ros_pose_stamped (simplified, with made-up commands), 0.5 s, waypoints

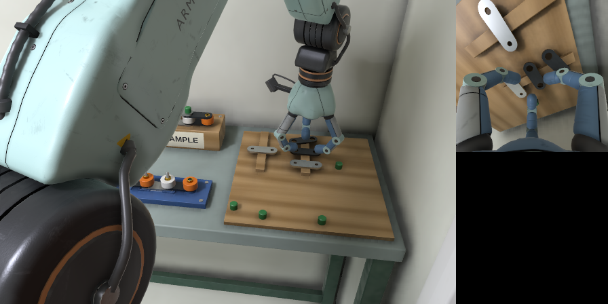R 502 -209 885, 3 1 -100, 50 -86 1, 41, tips 0 -28 133, 24 15 133, -25 14 133. Base. Camera -169 -153 1326, 81 13 -57, 15 -99 -1
pose: {position: {x: 0.5016, y: -0.2089, z: 0.8852}, orientation: {x: 0.965, y: 0.261, z: 0.018, w: 0.001}}
gripper: {position: 0.0409}
thumb: {thumb_x: 0.0000, thumb_y: -0.0284, thumb_z: 0.1325}
index: {index_x: 0.0245, index_y: 0.0145, index_z: 0.1326}
middle: {middle_x: -0.0247, middle_y: 0.0143, middle_z: 0.1328}
base: {forward: 0.0000, left: 0.0000, turn_left: 0.000}

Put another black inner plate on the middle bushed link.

pose: {position: {x: 0.5019, y: -0.2111, z: 0.8763}, orientation: {x: 0.965, y: 0.260, z: 0.017, w: 0.007}}
gripper: {position: 0.0411}
thumb: {thumb_x: 0.0000, thumb_y: -0.0285, thumb_z: 0.1325}
index: {index_x: 0.0252, index_y: 0.0144, index_z: 0.1327}
middle: {middle_x: -0.0248, middle_y: 0.0142, middle_z: 0.1327}
base: {forward: 0.0000, left: 0.0001, turn_left: 0.000}
